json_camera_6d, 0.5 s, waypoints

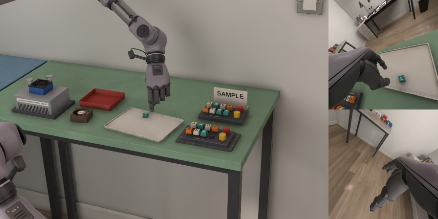R -216 275 966, 3 89 45, 84 22 -49, 96, tips 15 -12 123, 26 105 124, 5 106 125, -16 106 122, -40 102 103. L -35 -15 1829, 4 89 45, -7 -44 89, 14, tips 15 -26 124, 22 -67 126, 5 -43 74, -11 -40 66, -27 -38 60. Base. Camera 860, -3 -89 -45
{"right": {"position": [-0.216, 0.275, 0.966], "rotation": [0.536, -0.394, 0.747, 0.844, 0.216, -0.492], "gripper": 0.096, "thumb": [0.015, -0.012, 0.123], "index": [0.026, 0.105, 0.124], "middle": [0.005, 0.106, 0.125], "ring": [-0.016, 0.106, 0.122], "little": [-0.040, 0.102, 0.103]}, "left": {"position": [-0.035, -0.015, 1.829], "rotation": [-0.997, 0.063, -0.043, -0.066, -0.444, 0.894], "gripper": 0.014, "thumb": [0.015, -0.026, 0.124], "index": [0.022, -0.067, 0.126], "middle": [0.005, -0.043, 0.074], "ring": [-0.011, -0.040, 0.066], "little": [-0.027, -0.038, 0.060]}, "base": [0.000, 0.000, 0.000]}

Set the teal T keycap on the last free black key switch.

{"right": {"position": [-0.216, 0.275, 0.966], "rotation": [0.536, -0.392, 0.748, 0.844, 0.215, -0.492], "gripper": 0.096, "thumb": [0.015, -0.012, 0.123], "index": [0.026, 0.105, 0.124], "middle": [0.005, 0.106, 0.125], "ring": [-0.016, 0.106, 0.122], "little": [-0.040, 0.102, 0.103]}, "left": {"position": [-0.062, -0.017, 1.849], "rotation": [-0.996, 0.065, -0.066, -0.088, -0.442, 0.893], "gripper": 0.014, "thumb": [0.015, -0.026, 0.124], "index": [0.022, -0.066, 0.126], "middle": [0.005, -0.043, 0.074], "ring": [-0.012, -0.040, 0.065], "little": [-0.027, -0.038, 0.059]}, "base": [0.000, 0.000, 0.000]}
